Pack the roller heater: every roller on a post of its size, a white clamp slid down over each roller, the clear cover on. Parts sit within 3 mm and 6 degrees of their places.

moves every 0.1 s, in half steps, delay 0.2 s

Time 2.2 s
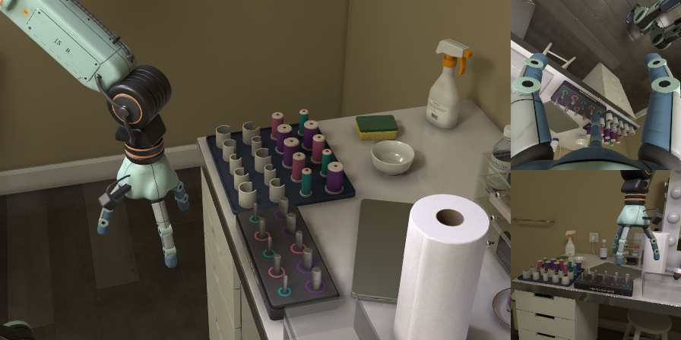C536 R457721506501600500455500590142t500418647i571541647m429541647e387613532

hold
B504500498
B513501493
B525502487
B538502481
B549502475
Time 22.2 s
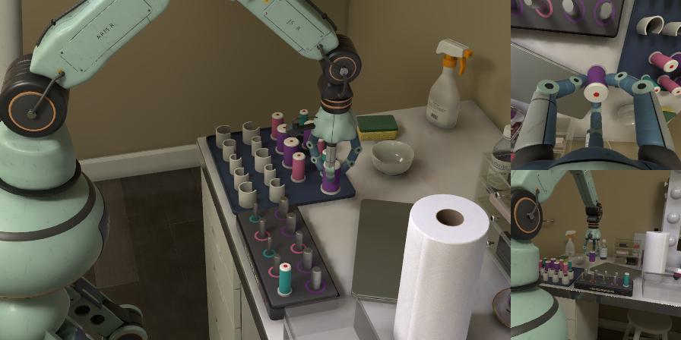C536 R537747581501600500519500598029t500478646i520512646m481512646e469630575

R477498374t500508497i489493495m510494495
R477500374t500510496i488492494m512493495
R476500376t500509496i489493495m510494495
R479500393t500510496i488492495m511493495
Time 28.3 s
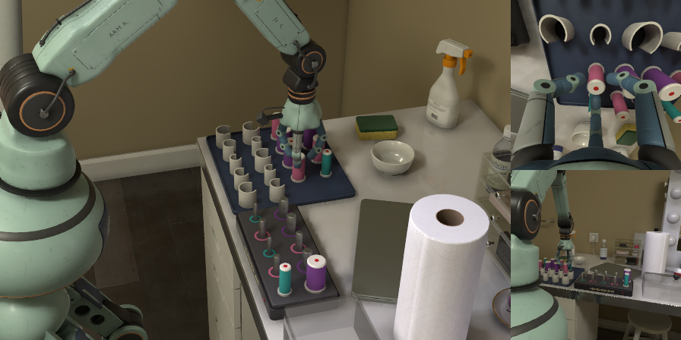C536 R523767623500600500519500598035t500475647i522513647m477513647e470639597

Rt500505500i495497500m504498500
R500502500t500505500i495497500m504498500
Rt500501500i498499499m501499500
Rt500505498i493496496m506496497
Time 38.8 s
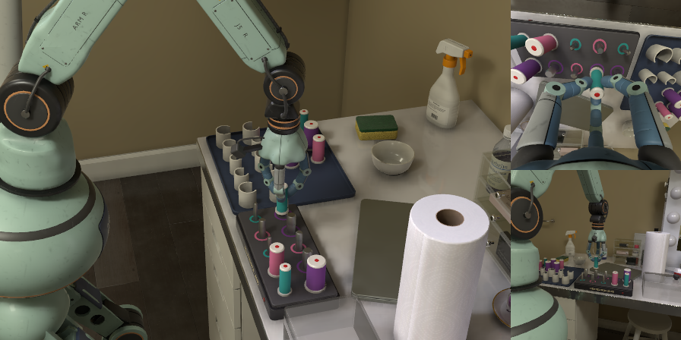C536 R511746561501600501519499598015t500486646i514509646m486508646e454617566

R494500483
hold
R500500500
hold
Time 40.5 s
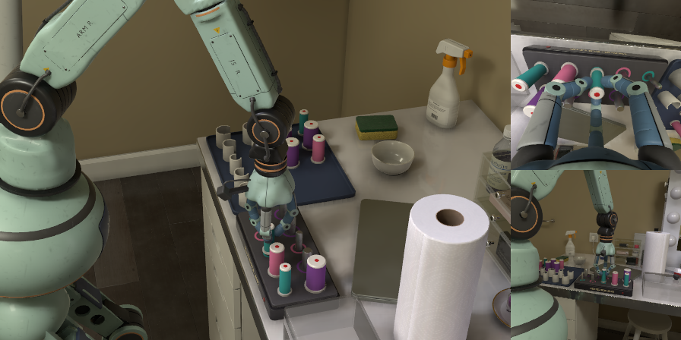C536 R506759549500600500519500598015t500486646i515508646m487508646e461623560

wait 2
Rt500505498i493496497m507496497
R500498500t500501500i499500500m501500500
R498496501t500498500i502501500m498501500
R498492501t500500499i500500499m500500499
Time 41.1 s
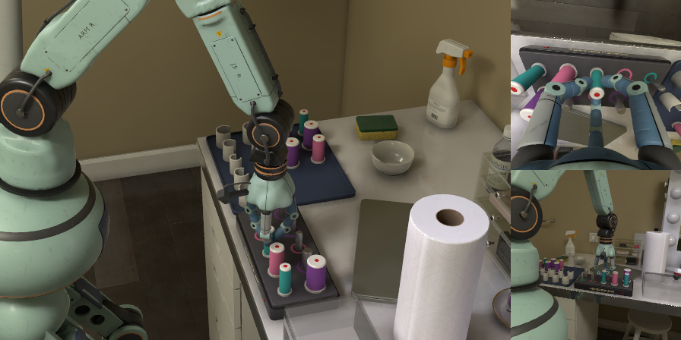C536 R506761549500600500519500598016t500485647i515508646m486508647e462624560

R499476503t500498499i502501499m499501499
R500460504t500496500i503502500m497502500
R507438519t500487500i510505500m490506500
R514426543t500490500i507504500m492505500
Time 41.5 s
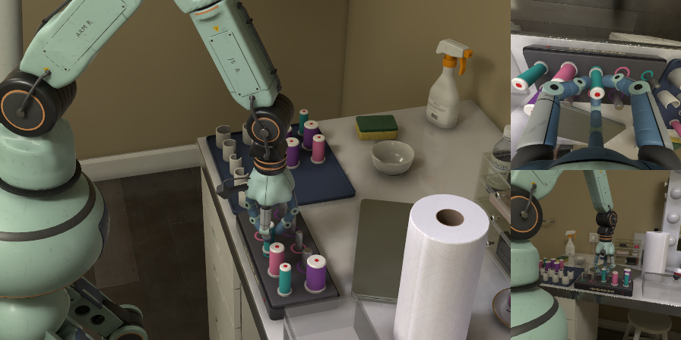C536 R506757550500600500519500598020t500483646i517510646m484509646e460622561

R527446579m494503500
R538474613m498501500
R544490626
R544494626
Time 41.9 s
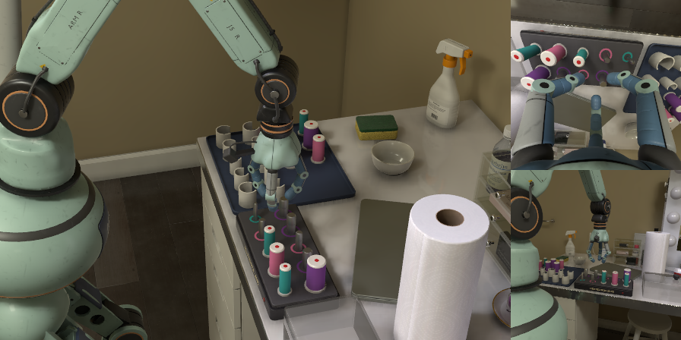C536 R510744563501600499519500598039t500473646i524514646m476514646e453616566

R544498626
R542500627
R542500627
R542502627
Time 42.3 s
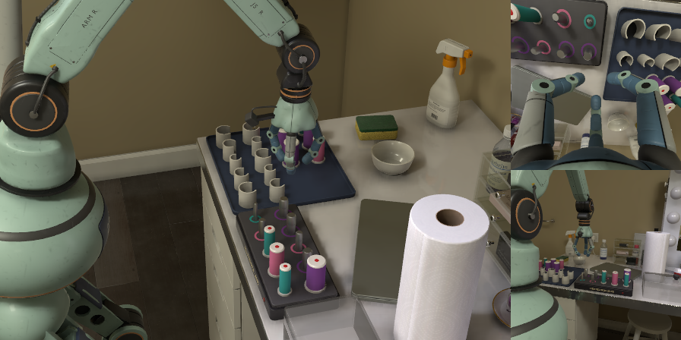C536 R519743590500600499519501598039t500473646i524514646m476514646e457620577

R544506626
R543510624
R543522624
R539536614
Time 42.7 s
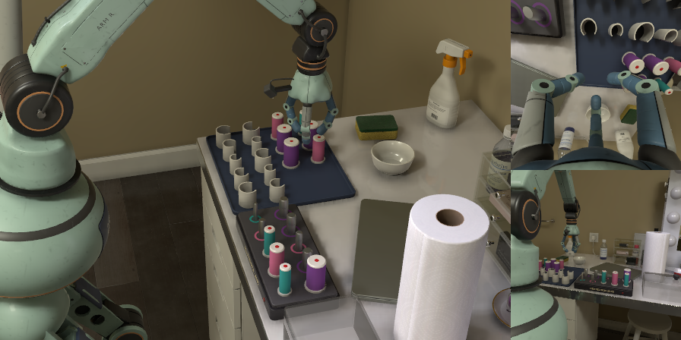C536 R528744618500600499519501598039t500473646i524514646m476514646e463628589

R530552587
R518558552
R509542523
R504520507
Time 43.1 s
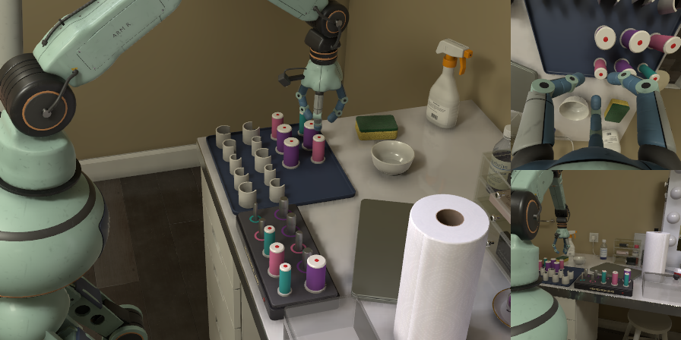C536 R535752640499600499519501598039t500473646i524514646m476514646e470643602

hold
hold
R499500498
hold
hold
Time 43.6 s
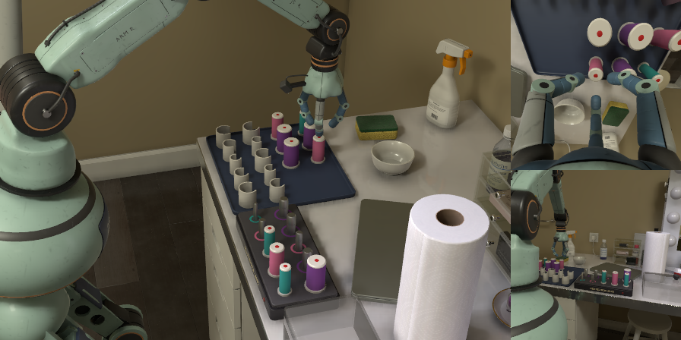C536 R536756642500600500519500598039t500473646i524514646m476514646e472648605

hold
R497516499
R497534499
R497546499
R497550499t500504500i497498500m504498500
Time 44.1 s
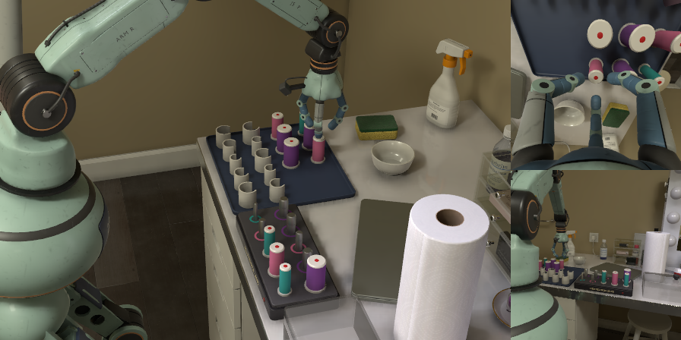C536 R535759642500600500519500598039t500473646i524514646m476514646e473648605

R499540498
R500522500t500504500m504498500
R500508500t500504500i497498500m504497500
Rt500504500i497498500m504497500
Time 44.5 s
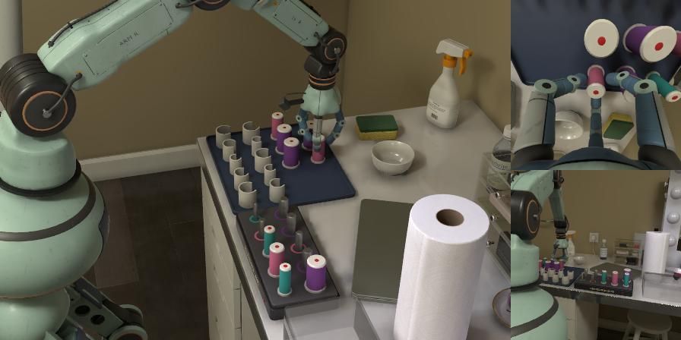C536 R535768642500600500519500598033t500476646i522512646m479513646e475653606

Rt500504500m504497500
Rt500504500i497498500m504498500
Rt500499500i497498500m499500500
Rt500502499i498499499m503498498
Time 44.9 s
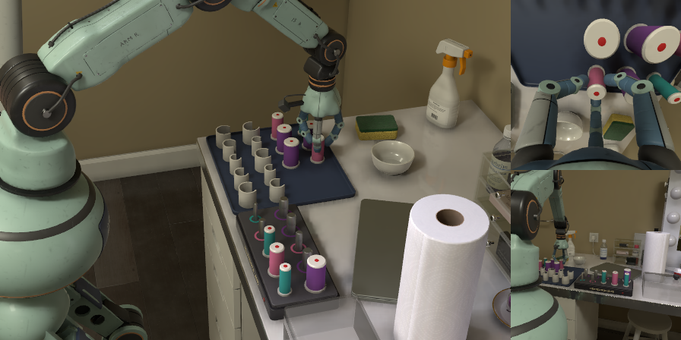C536 R535768642500600500519500598026t500480646i519511646m483510647e475654606

R500498500t500506498i493496497m509495496
R500482500t500508497i492496496m511494495
R498462497
R489434478m509495496
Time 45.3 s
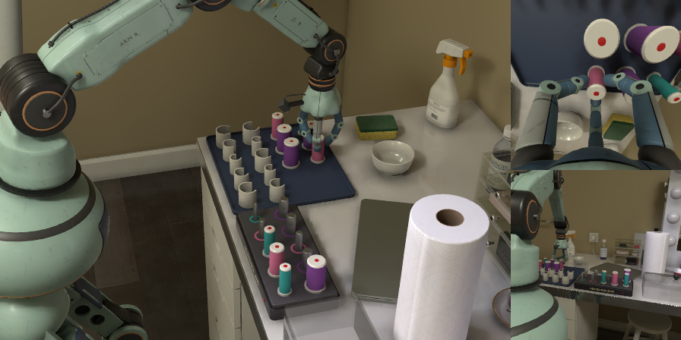C536 R535768642500600500519500598023t500481646i518510646m484509646e475654606

R482414455
R469422425t500507497i491495496m509494496
R459444401t500508496i490494495m511493494
R453466388t500509496i489493495m512493494
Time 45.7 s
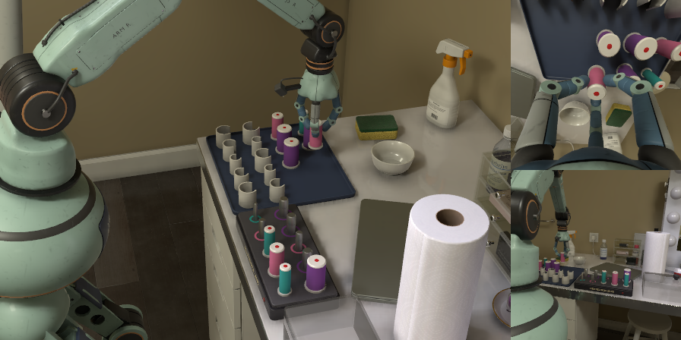C536 R532753635501600500519500598023t500481646i518510646m484509646e471643602

R450478380i488493494m513492493
R449490381t500509496
R448496380
R449500381
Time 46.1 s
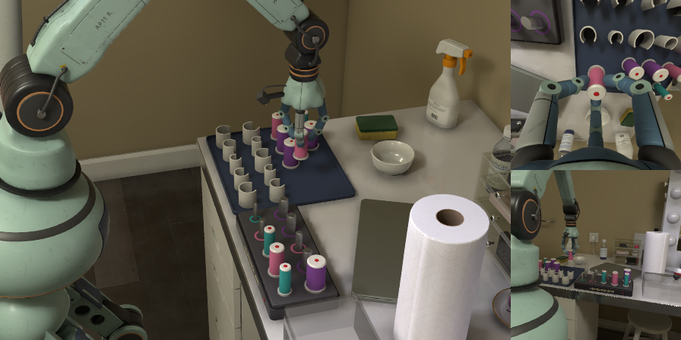C536 R522746610501600501519499598022t500481646i518510646m484509646e462627589

R450500380
R452500382
R451498385
R457500402
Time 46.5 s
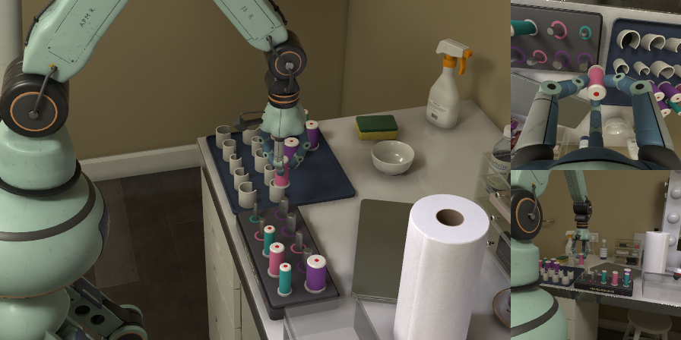C536 R511746584501600501519499598022t500481646i518510646m484509646e455618577

R468500424
R483500457
R494500483t500508497i491494496m511494495
Rt500507497i492495496m509495495
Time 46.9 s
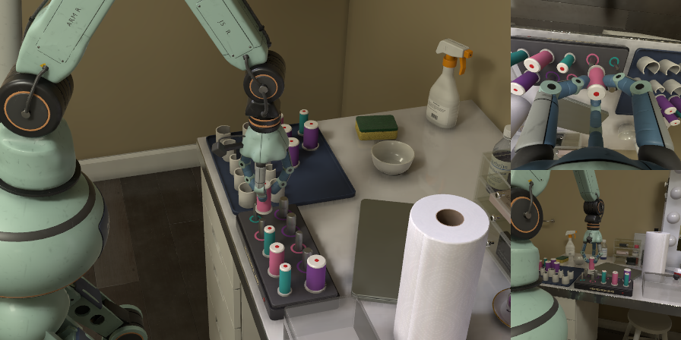C536 R503746565501600500519499598022t500481646i518510646m484509646e450614568

R500500500t500506497i493495497m509495496
hold
hold
hold
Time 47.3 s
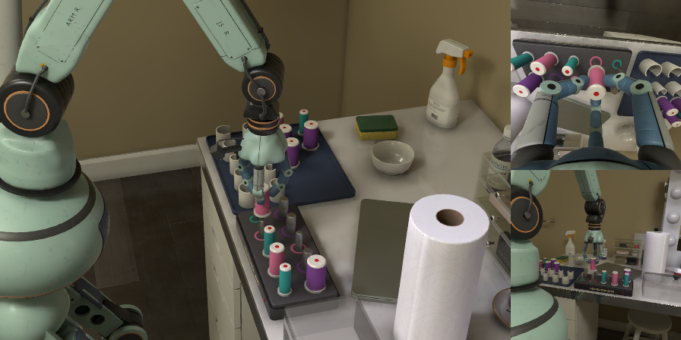C536 R503746563500600500519500598023t500481646i518510646m484509646e450614568

R499508498
R500516496
R501524497
R500530500
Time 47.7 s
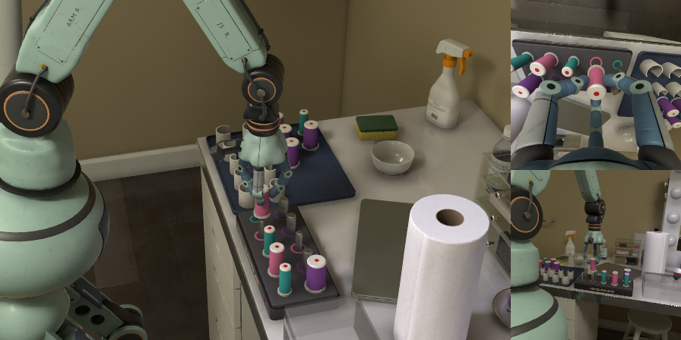C536 R503747563500600500519500598023t500481646i518510646m484509646e450614568

R500538500
R498544501
R500540500
R500532500
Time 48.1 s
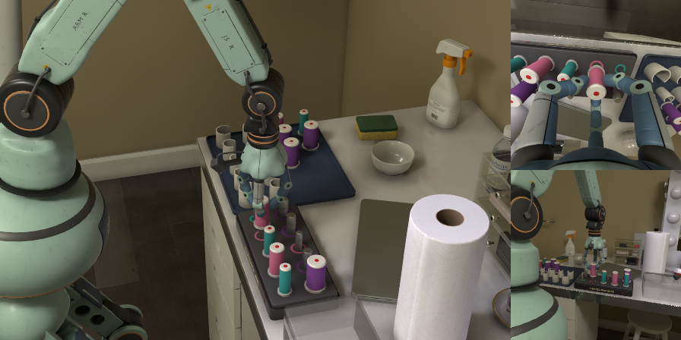C536 R503754563500600500519500598023t500481646i518510646m484509646e455618567

R500520500
R500510500
R500504500
hold
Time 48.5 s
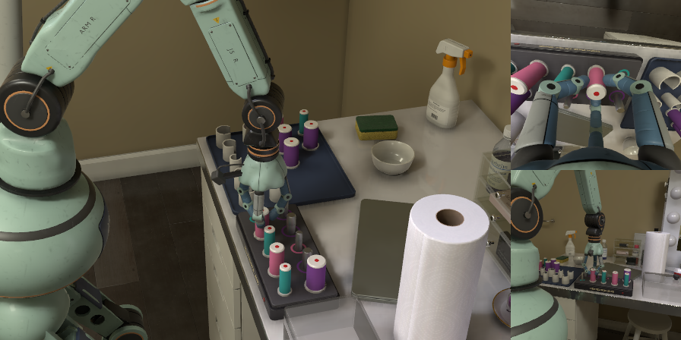C536 R503760563500600500519500598023t500481646i518510646m484509646e460622567

hold
R498498501t500505498i494497497m506496497
Rt500502499i498499499m502499499
R498496501t500499500i501500500m499501500
R498492501i501500500
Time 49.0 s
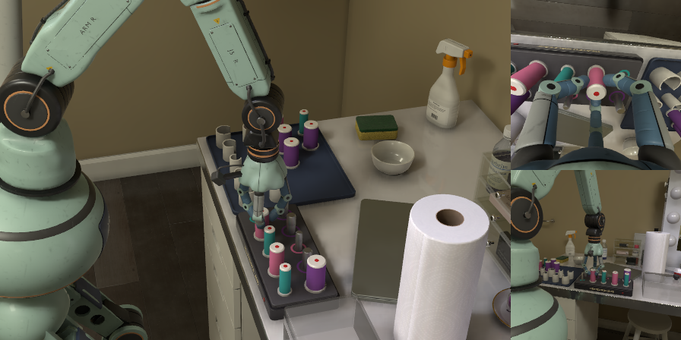C536 R503760563500600500519500598023t500481646i518510646m484509646e460622567

R498478501t500497500i503501500m498501500
R499464503t500495500i504502500m495503500
R505442516t500490500i507505500m491505500
R510432539
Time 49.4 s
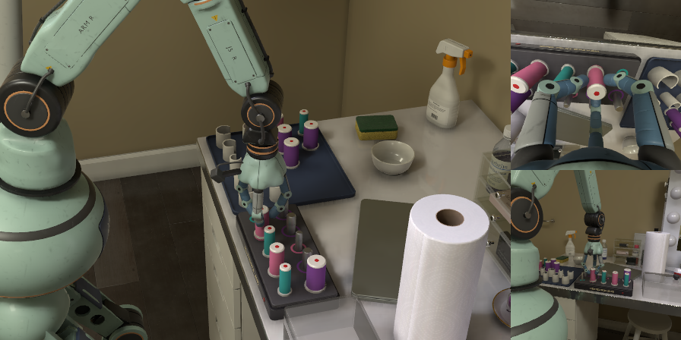C536 R502758563500600500519500598027t500479646i520510646m482510646e458620567

R517448574501502502500m495503500
R524476605
R531492619500504500500
R531496624
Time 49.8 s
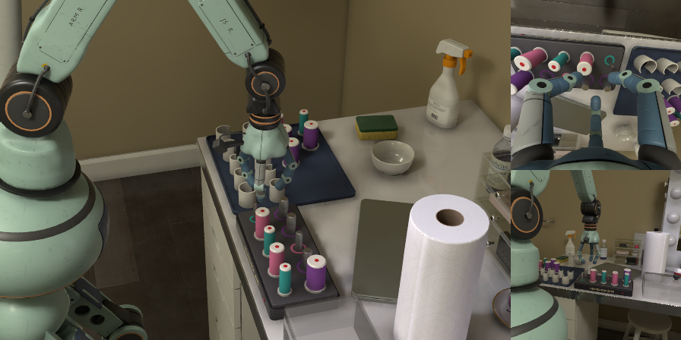C536 R504746572500600500519500598044t500469646i526515646m474515646e451615571

R528498623500504500500
R528500619502504499500
R529504621503504501500
R529508621503504501500
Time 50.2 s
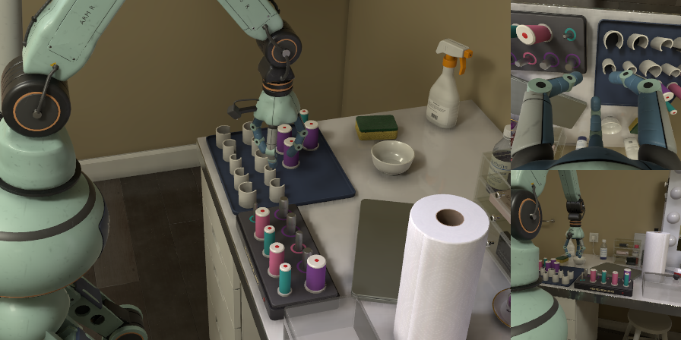C536 R510744599500600499522501598045t500469646i527515646m473515646e454618582

R528520619502504499500
R527532610502504499500
R518546580
R511552549502502499500
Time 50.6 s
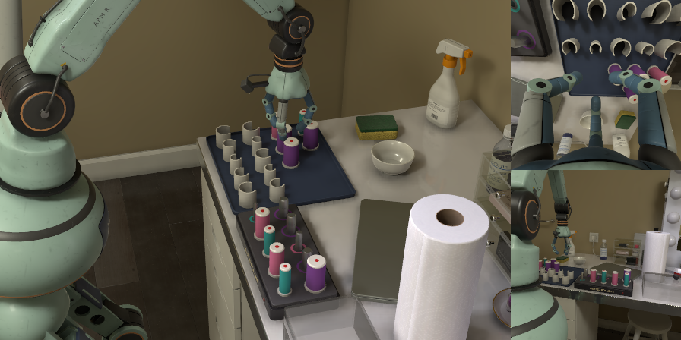C536 R516746625500600499525501597046t500469646i527515646m473515646e459626594

R505538520
R501518506
hold
hold
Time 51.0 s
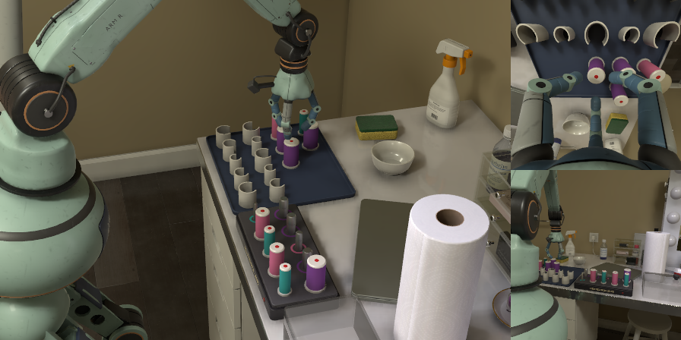C536 R519756638500600499527501596046t500469646i527515646m473515646e464636602

R502502499
hold
R500500500
hold
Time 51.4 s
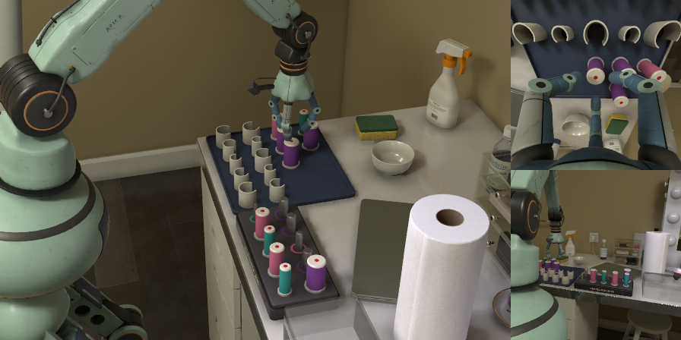C536 R519756638500600500526500596046t500469646i527515646m473515646e465636602

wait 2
R500516500
R500534500
R502546499
R502548499t500504500i497498500m504498500
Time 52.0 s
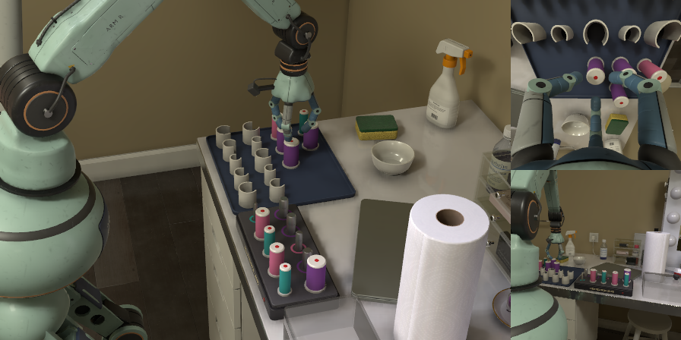C536 R519758638500600500526500596046t500469646i527515646m473515646e465637602

R500538500
R500522500m504498500
R501508502t500504501i497498501m504498500
Ri497498501m504498500
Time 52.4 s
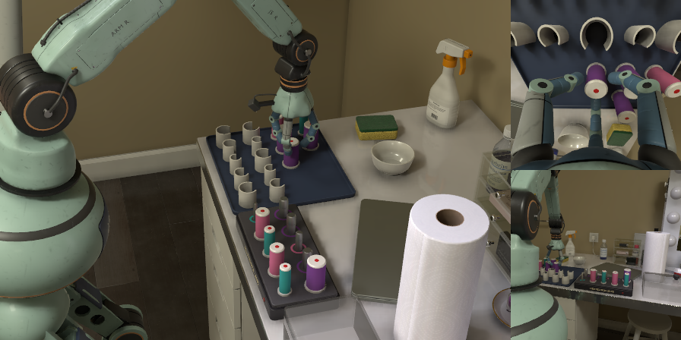C536 R519767638500600500526500596040t500472646i525514646m476514646e469642604

Rt500504500i496498500m504498500
Rt500506500i495498500m504497500
Rt500502499i498499499m501499499
Rt500505498i493496497m506496497
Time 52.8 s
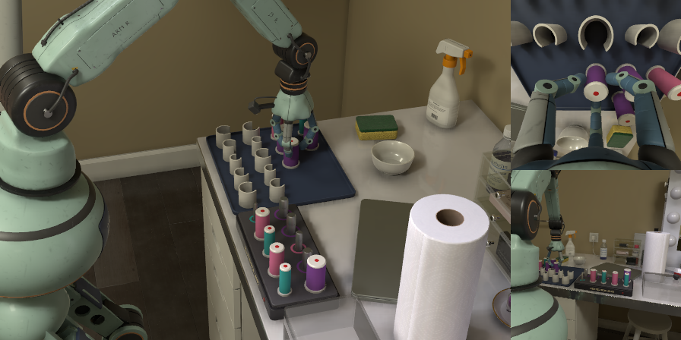C536 R519768638500600500526500596033t500475647i522512647m479512647e469643605

R500498500t500509496i488492494m512493494
R500484500t500511495i486491493m515492493
R500462496
R502436476500502500500i487492494
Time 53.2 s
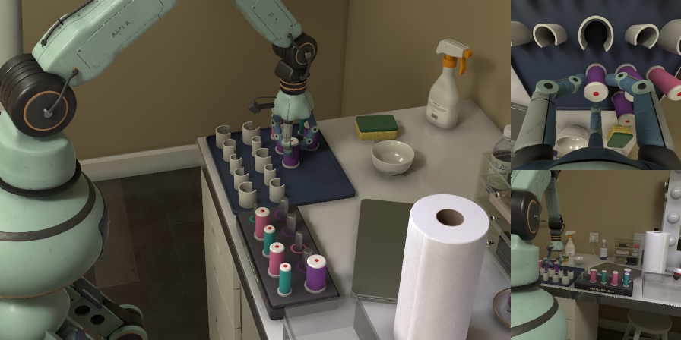C536 R519768638500600500526500596031t500477647i520512646m480512646e469643605

R502418450m513492494
R503424416500502500500
R503444393500504500500
R506462379
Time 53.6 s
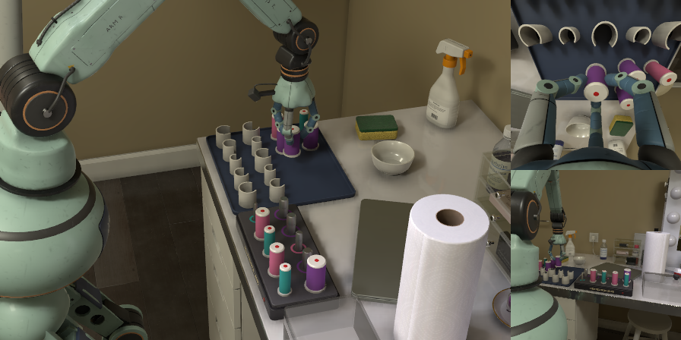C536 R520755632500600500527500596030t500477646i520512646m481512646e464634599

R506474375498504501500
R506484375
R505488373498504501500
R505494373
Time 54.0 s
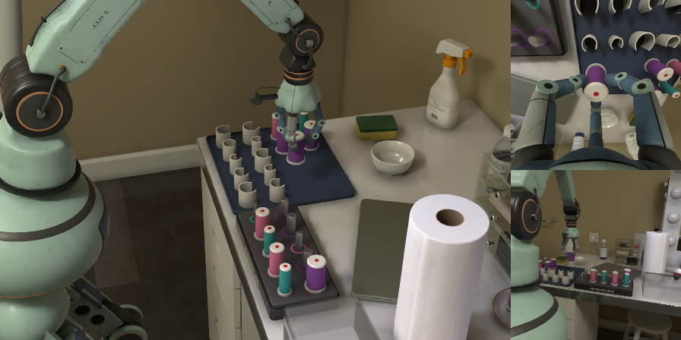C536 R521746607500600500530499595030t500477646i520512646m480511646e460624586

R506496375498502501500
R507498374498504501500
R506500372
R506502372500504500500
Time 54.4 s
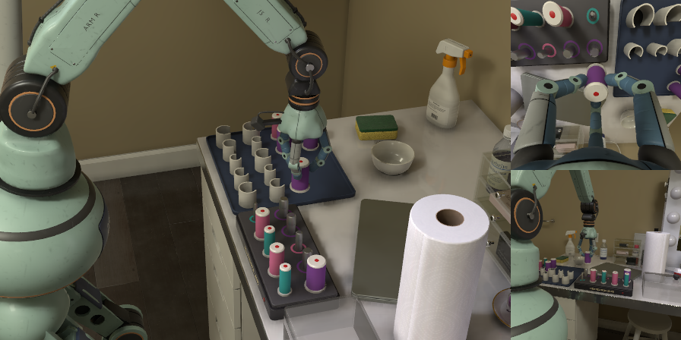C536 R522744580500600500532500595030t500477646i520512646m480511646e459621574

R505500378m514493494
R503502397497502499500
R503506421497502499500
R502508457
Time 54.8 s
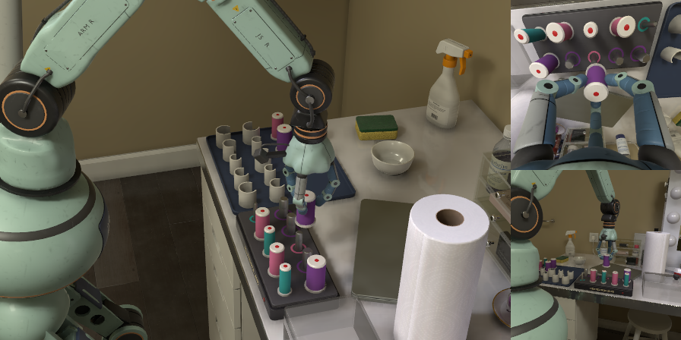C536 R523744552500600501534499594030t500477646i520512646m481511646e461622562

R501506486
hold
R501500502
R500500500
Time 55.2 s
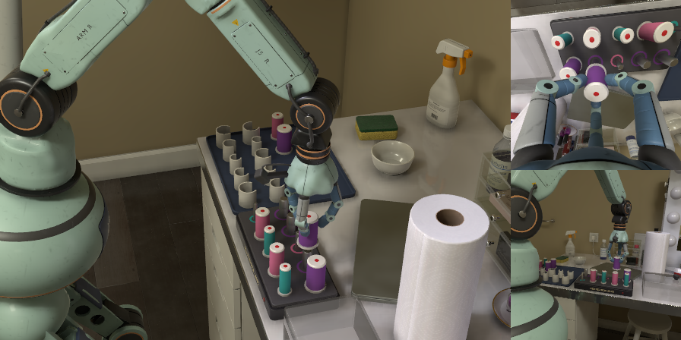C536 R524746540500600500535500594030t500477646i520512646m481512646e462624557

hold
hold
R499508498
R501516497
R501524497
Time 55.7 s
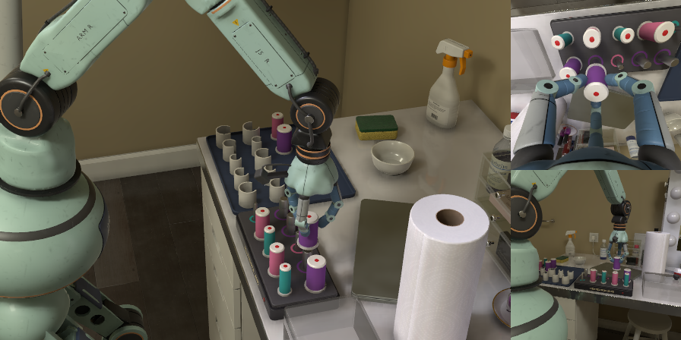C536 R524746541500600500535500594030t500477646i520512646m481512646e462624557

R499530498
R500540500
R500546500
R500540500
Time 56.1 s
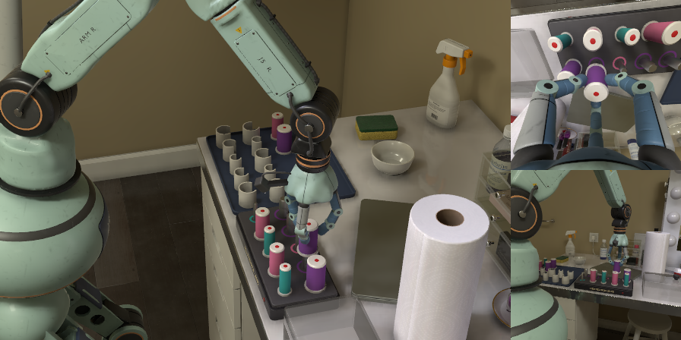C536 R524751540500600500535500594030t500477646i520512646m481512646e464626556

R500532500
R500518500
R500510500
R500504500
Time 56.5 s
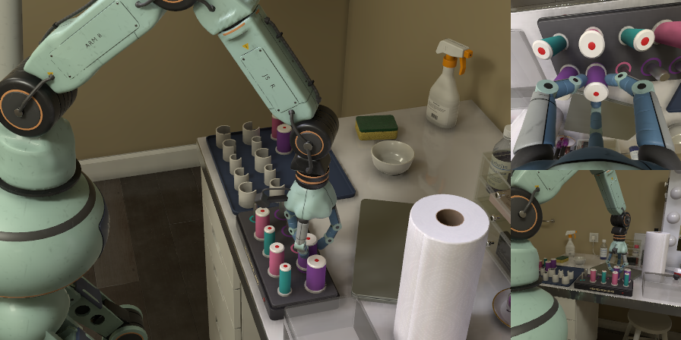C536 R524759540500600500535500594030t500477646i520512646m481512646e469631555

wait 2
Rt500505498i493495497m507496497
R500498500t500501500i499500500m501500500
R500496500t500498500i502501500m498501500
R500492500t500496500i503502500m497502500
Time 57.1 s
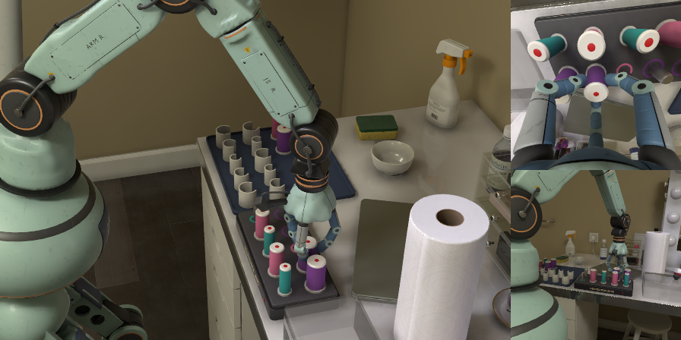C536 R524760540500600500535500594030t500477646i521512646m480512646e469632555

R500478500t500494500i505503500m494503500
R498460504t500494500
R496442524t500497500
R496434551t500501500i498499500m501499500
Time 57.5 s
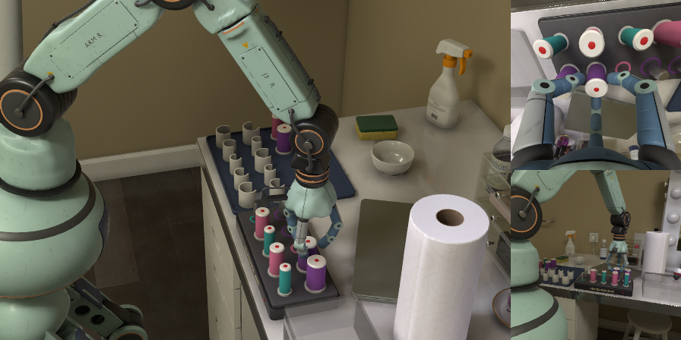C536 R524757540500600500535500594040t500472646i524514647m476514646e468630556

R493452589t500506499i493496498m507496498
R489478617t500502500i498499500m502499500
R490492630t500504499i495497498m505497498
R490494633t500499501i502501501m498501501
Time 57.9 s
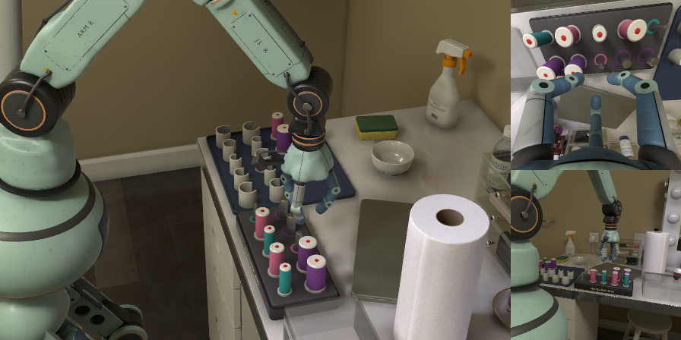C536 R522746555500600500535500594037t500473646i522513646m478513646e461623562

R488496634
R487498629
R489500631
R489500631
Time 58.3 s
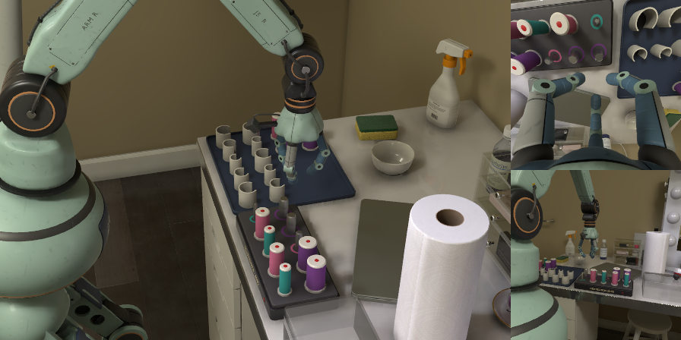C536 R520744584500600499535501594038t500473647i523513647m477513646e458621574

R489500631
R490502630
R489502631
R490502633
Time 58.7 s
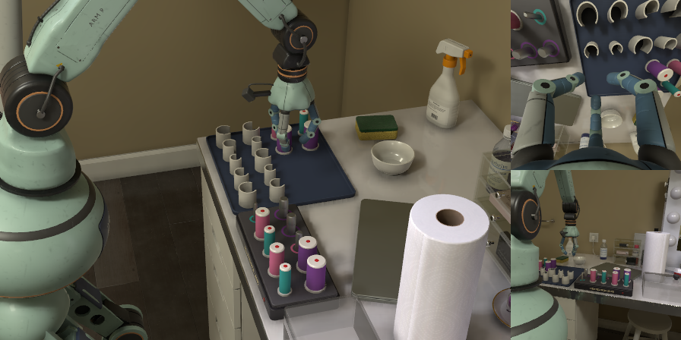C536 R517744612500600499535501594039t500473647i524514647m476514647e458622586

R490502633
R489508631
R489520628
R491532623
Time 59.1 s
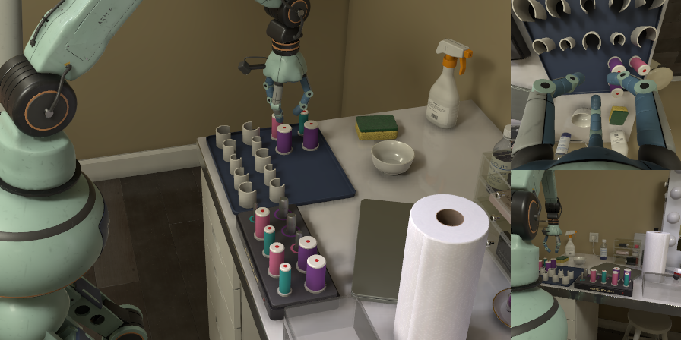C536 R514745641500600499535501594039t500473647i524514647m476514647e458628600

R492544591
R493552558
R498536527
R501518509
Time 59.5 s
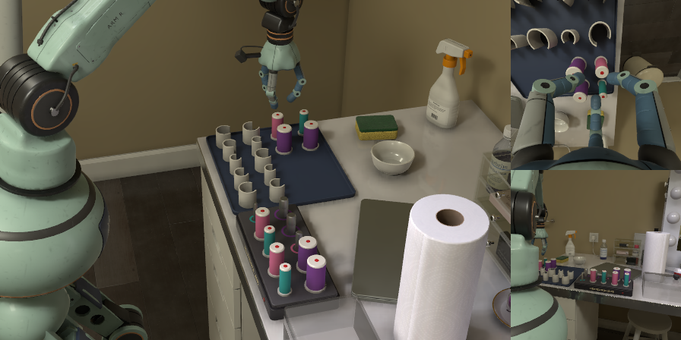C536 R512753665500600499535501594039t500473647i524514647m476514647e460639614

hold
hold
hold
hold
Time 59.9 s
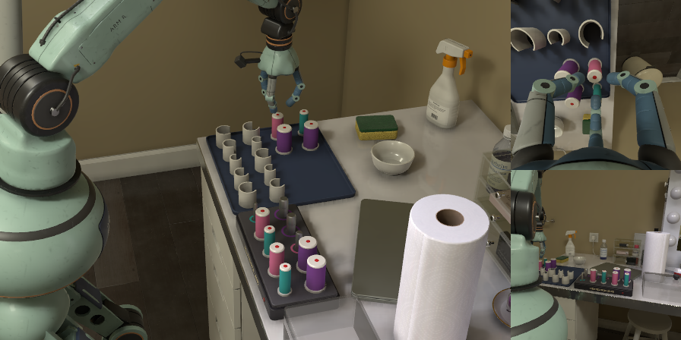C536 R512756667500600500535500594039t500473647i524514647m476514647e461644617

hold
R501516497
R501534497
R501546497
R502550499t500506500i495497500m504497500
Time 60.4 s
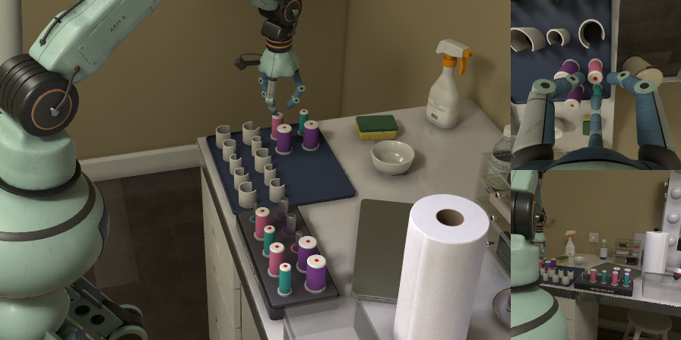C536 R512759666500600500535500594039t500473647i524514647m476514647e462644617

R500538500
R500522500t500506500m505497500
R500508500t500506500i495497500m505498500
Rt500506500i495497500m505498500
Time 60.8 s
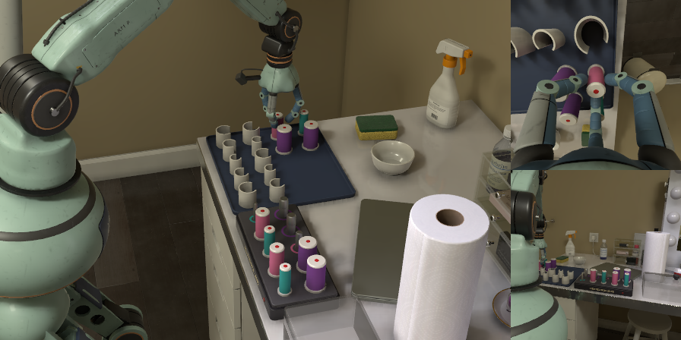C536 R512767666500600500535500594030t500478647i520512647m479511647e464649619

Rt500501500i499499500m505497500
Rt500503498i496497498m503498498
Rt500508496i491494495m508495495
Rt500510495i488494494m509494494
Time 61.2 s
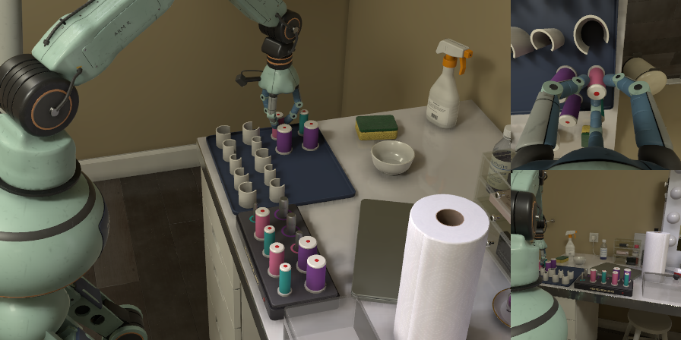C536 R512768666500600500535500594025t500480648i518511648m483510648e464650619

R500498500t500509496
R500484500m509495496
R500464500t500508497i490494495
R500430500
